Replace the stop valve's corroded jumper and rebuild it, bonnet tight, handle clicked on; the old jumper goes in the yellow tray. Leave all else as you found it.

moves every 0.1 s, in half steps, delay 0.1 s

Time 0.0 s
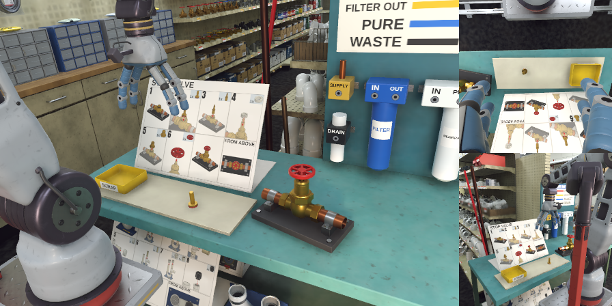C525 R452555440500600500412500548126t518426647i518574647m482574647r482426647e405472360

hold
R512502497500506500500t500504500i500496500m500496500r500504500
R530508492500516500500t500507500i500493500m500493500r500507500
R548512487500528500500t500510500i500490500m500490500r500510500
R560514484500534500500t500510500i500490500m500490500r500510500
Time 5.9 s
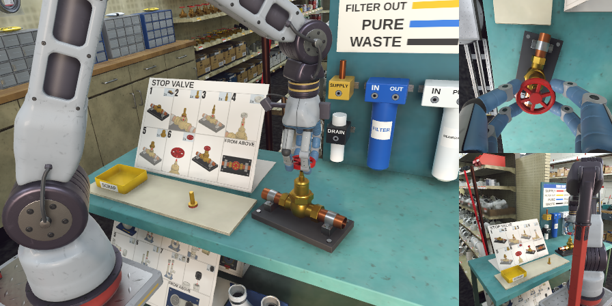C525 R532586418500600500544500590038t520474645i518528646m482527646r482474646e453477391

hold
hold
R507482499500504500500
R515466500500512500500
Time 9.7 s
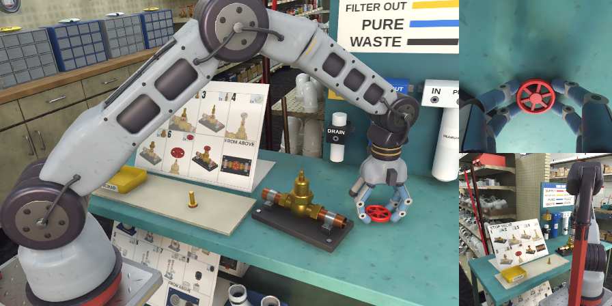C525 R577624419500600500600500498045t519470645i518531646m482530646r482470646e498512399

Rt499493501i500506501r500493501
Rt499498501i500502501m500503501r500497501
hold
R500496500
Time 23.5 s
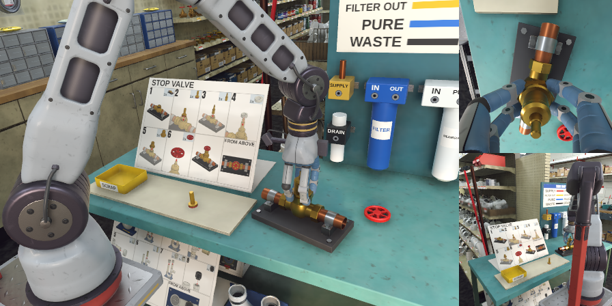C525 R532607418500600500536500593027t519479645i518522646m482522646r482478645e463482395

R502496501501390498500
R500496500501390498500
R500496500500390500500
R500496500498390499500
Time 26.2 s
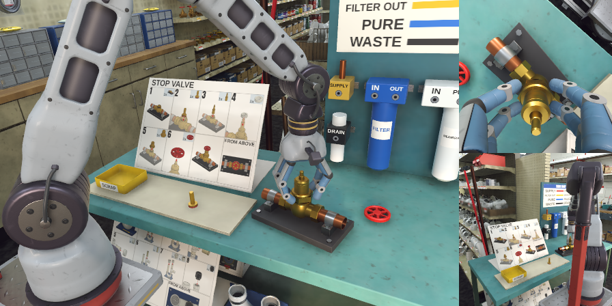C525 R532606418500600500401500487047t519468646i518531646m482531646r482469646e463482394

Ri500502500
hold
R500500500500512500500
R500500500500534500500
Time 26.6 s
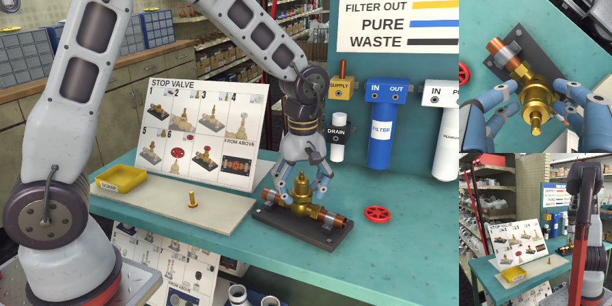C525 R532606418500600500401500490051t518467647i518533646m482533646r482467646e463482394

R500500500500562500500
R500500500500588500500
R500500500500602500500
R500500500500606500500
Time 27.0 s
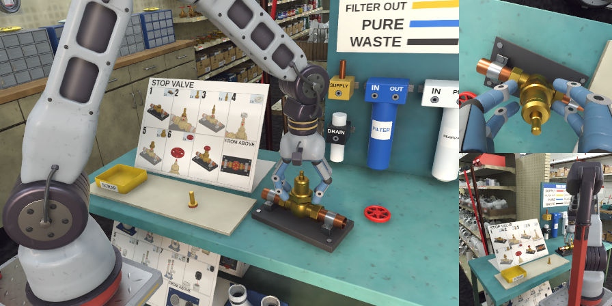C525 R532606418500600500412500547051t518467647i518533646m482533646r482467646e462482394

R500500500500606500500
R500500500500606500500
R500500500502606501500
R500500500502608501500
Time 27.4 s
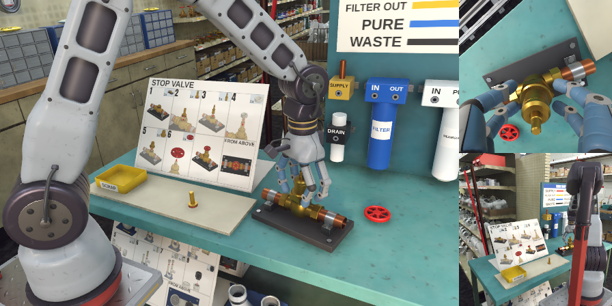C525 R532606418500600500462500593051t518467647i518533646m482533646r482467646e462482395

R500500500500608500500
R500500500500606500500
R500500500500606500500
R500500500500608500500
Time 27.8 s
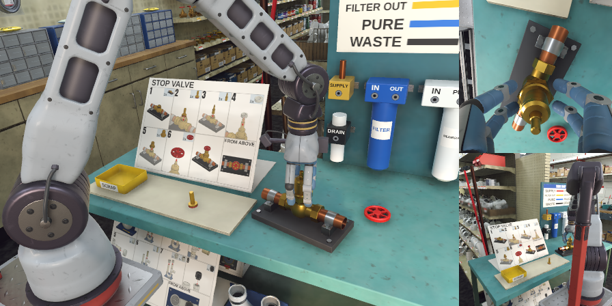C525 R532606418500600500549500587051t518467647i518533646m482533646r482467646e462482395

R499500502502608501500
R500500500502606501500
R500500500500606500500
R500500500500606500500
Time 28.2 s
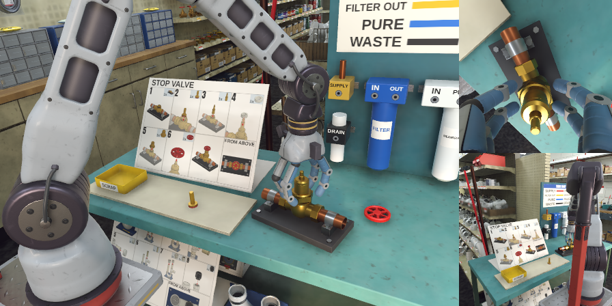C525 R532606418500600500594500535051t518467647i518533646m482533646r482467646e462482394

R500500500500606500500
R500500500500608500500
R500500500500608500500
R500500500502606501500
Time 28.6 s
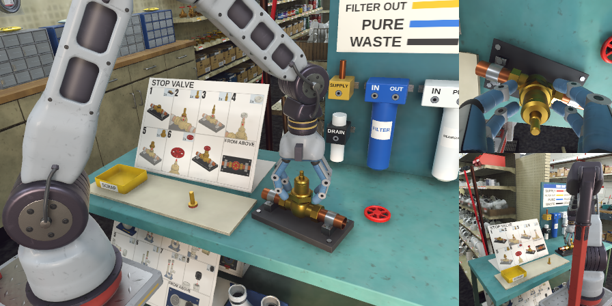C525 R532606418500600500586500448051t518467647i518533646m482533646r482467646e462482395

R500500500502606501500
R500500500500606500500
R500500500500606500500
R500500500500608500500
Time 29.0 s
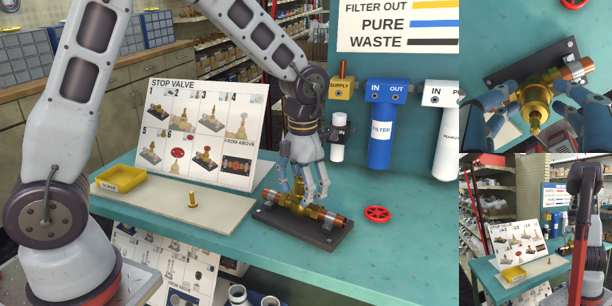C525 R532606418500600500533500406051t518467647i518533646m482533646r482467646e463482394

R500500500500598500500
R500500500500580500500
R500500500500554500500
R500500500500526500500
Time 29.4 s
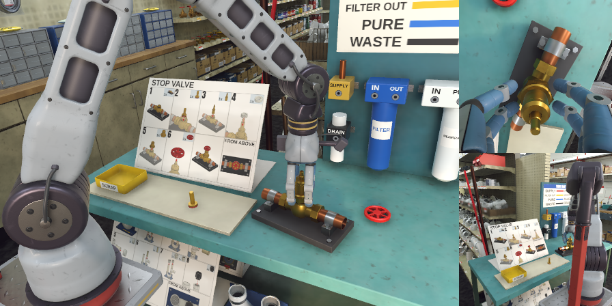C525 R532606418500600500468500405051t518467647i518533646m482533646r482467646e462482394

hold
hold
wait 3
R500502500
hold
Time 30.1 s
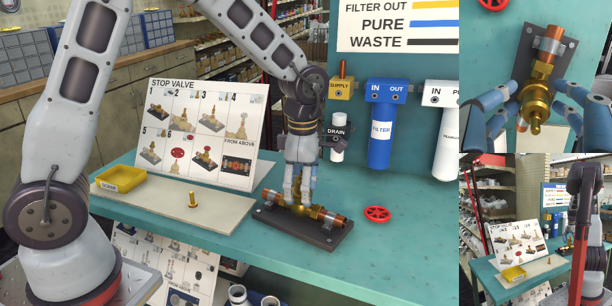C525 R532606418500600500462500407051t518467647i518533646m482533646r482467646e462482394

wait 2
Rt500503500i500497500m500497500r500503500
Rt500507500i500494500m500494500r500506500
Rt500510500i500490500m500491500r500509500
Rt500511500i500489500m500489500r500511500
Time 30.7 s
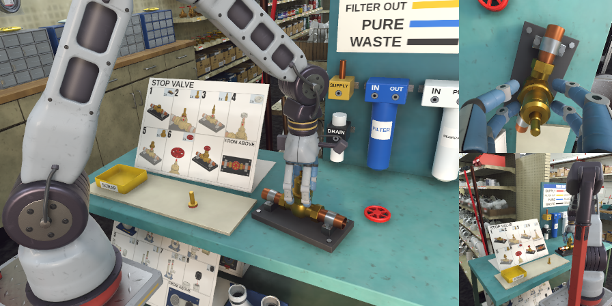C525 R532606418500600500462500407043t518471647i518530646m482530646r482470646e463482395

Rt500505500i500494500m500491500r500509500
Rt501500500i500499501m500496501r500504501
Rt500508497i500490497m500491497r500509497
Rt500523491i500470487m500471488r500528488
Rt500528487i500462481m500464481r500536481
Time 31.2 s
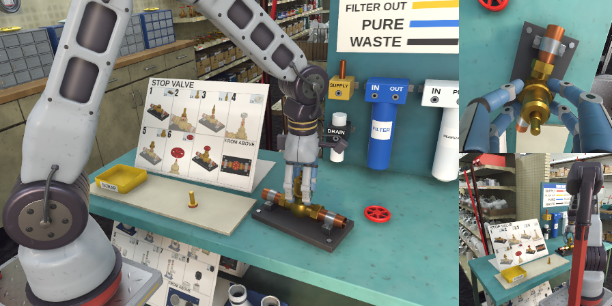C525 R532606418500600500462500407029t519478646i518523646m482523646r482477646e463482395

Rm500464482r500535482
R500500500500486500500t499526488m500464482
R500498500500460500500t499526488i500463481m500464482r500536482
R500498500500432500500t499527488i500462480m500463481r500537481
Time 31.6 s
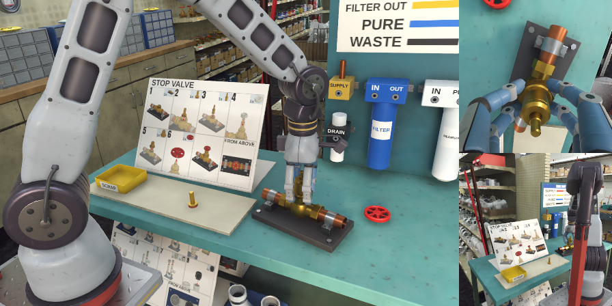C525 R532606418500600500475500403028t519479646i518522646m482522646r482478646e463482395

R500498500500410500500t499528487i500461479m500462480r500537480
R500498500500398500500t499529486i500458477m500459478r500540478
R501498498500394500500t499532483i500455472m500456473r500544474
R501498498500394500500t499534481i500453470m500454471r500545471
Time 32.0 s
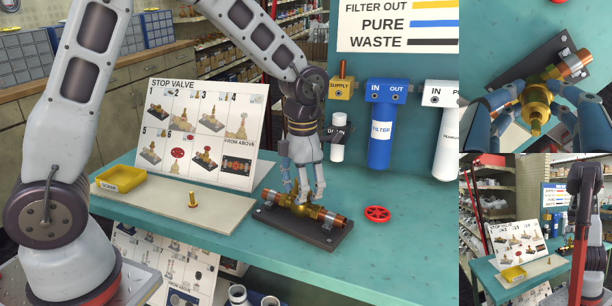C525 R532606418500600500545500411027t519479646i518522646m482522646r482478645e463482395

R500498500500394500500
R500498500500394500500r500545472
R500498500500394500500
R500498500500394500500
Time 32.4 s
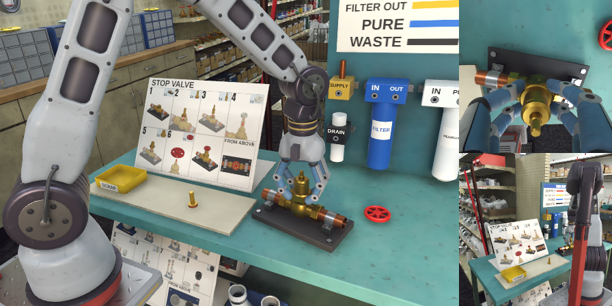C525 R532606418500600500592500460027t519480646i518522646m482522646r482479645e463482395

R500498500500394500500
R500498500500394500500
R500498500500394500500
R500498500500394500500
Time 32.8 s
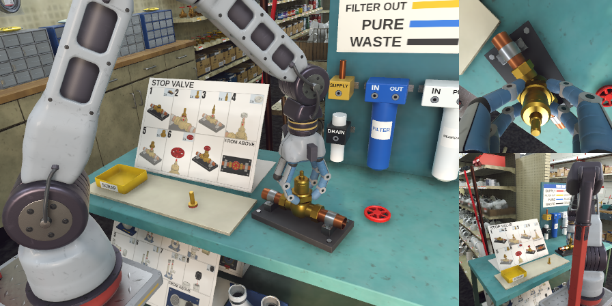C525 R532606418500600500593500537027t519480646i518522646m482522646r482479645e463482395

R500498500500394500500
R500498500501394498500
R500498500501394498500
R500498500498392499500
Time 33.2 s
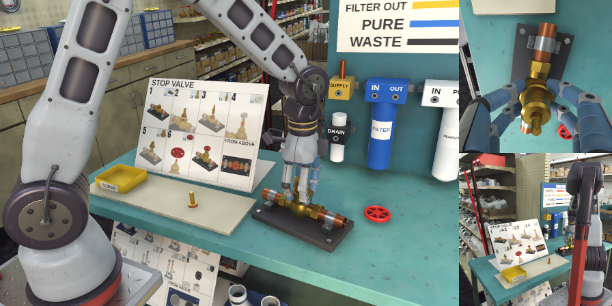C525 R532606418500600501539499592027t519480645i518522646m482522646r482479645e463482394

R500498500498392499500
R500498500500394500500
R500498500500394500500
R500498500500394500500
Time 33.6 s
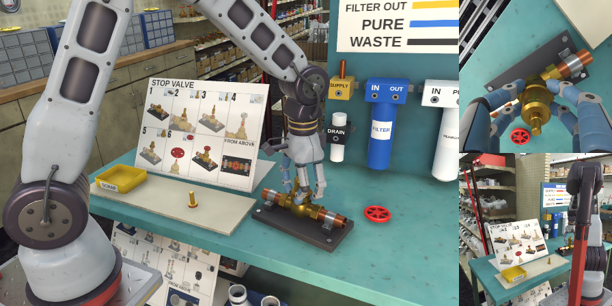C525 R532606418500600500453500588027t519480645i518522646m482522646r482479645e463482395

R500498500500394500500
R500498500501394498500
R500498500501394498500
R500498500500402500500t498533482i501453470m501454471r501545472
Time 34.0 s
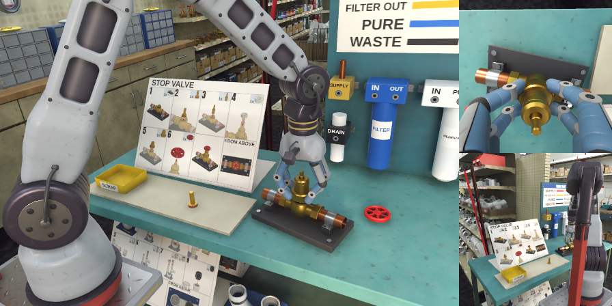C525 R532606418500600500407500538027t519480645i518522646m482522646r482479645e463482394

R500498500500418500500
R500498500500446500500
R500498500501476498500i501453471m501454471r501545472
Ri501453471m501454471r501545472
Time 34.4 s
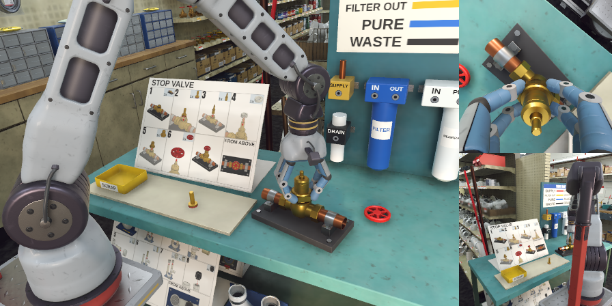C525 R532606418500600500401500487027t519479646i518522646m482522646r482479645e463482395

R500498500500500500500i501453471m501454471r501545472
Ri501453471m501454471r501545472
Ri501453471m501454471r501545472
Ri501453470m501454470r501545472
Ri501453470m501454470r501545472
Ri501453470m501454470r501545472
R500496500i501453471m501454471r501545472
Rt499533483i501453471m501454471r501545472
Ri501453470m501454471r501545472
Ri501453470m501454471r501545472
Rt499526488i501462480m501463480r501536481
Rt500509497i501486496m501486496r501514496
Rt500499500i500500501m500500501r500500501
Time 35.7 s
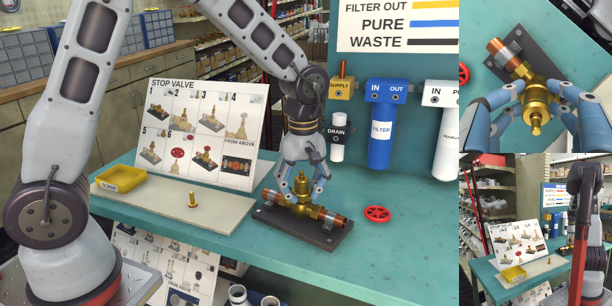C525 R532606418500600500401500487027t519479646i518522646m482522646r482479645e463482395

Rm500501500r500499500
Ri500500499
Rt500500499i500500499m500500499r500500499
Rt500498499i500502499m500502499r500498499
Rt499493500i500506500m500506500r500494500
Rt499489501i500509500m500509500r500490500
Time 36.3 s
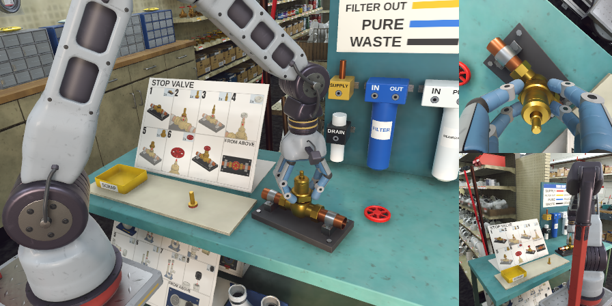C525 R532605418500600500401500487034t519476645i518526646m482526646r482475646e462482394

Rt499492501r500492501
Ri500504500m500504500
Rr500499500
R498500499500504500500
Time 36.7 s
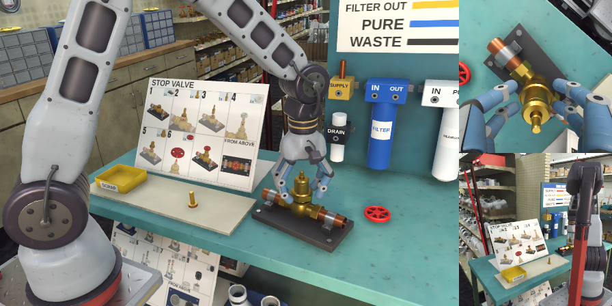C525 R532605418500600500401500487051t518467646i518533646m482533646r482467647e462482394

R498500499500522500500
R500500500500546500500
R500500500500576500500
R500500500500596500500
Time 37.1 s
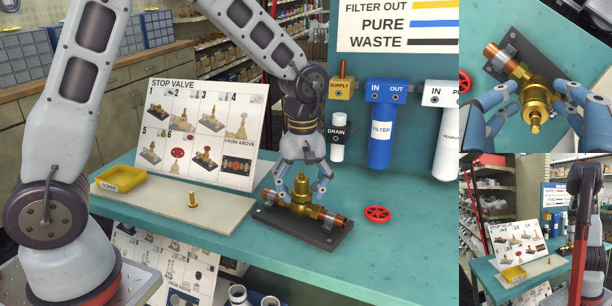C525 R532605418500600500400500504051t518467646i518533646m482533646r482467646e462482394

R500500500500604500500
R500500500500606500500
R500500500502608501500
R500500500502608501500
